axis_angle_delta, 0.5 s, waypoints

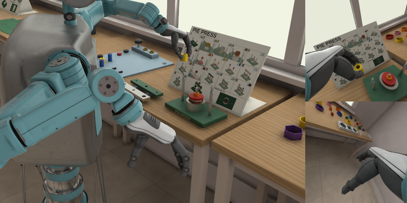R 270 -479 222, 0 0 -100, 96 -29 0, 96, tips 15 -12 123, 21 106 124, 4 106 125. L 506 270 213, 24 -37 -90, -87 -48 -3, 20, tips 16 -28 124, 24 -63 125, 7 -63 126. Base. Camera 153 -1137 710, 14 89 -44, 99 -15 1

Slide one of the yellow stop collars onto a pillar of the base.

right position: 0.0 0.0 0.1; rotation: 0.31 -0.93 0.21 0.1
left position: -0.7 -4.1 -1.5; rotation: -0.69 -0.04 -0.73 0.3; gripper: 0.5; thumb: 0.0 -1.3 -0.3; index: -0.1 0.4 -0.1; middle: 0.0 0.8 -0.3
base: 0.0 0.0 0.0
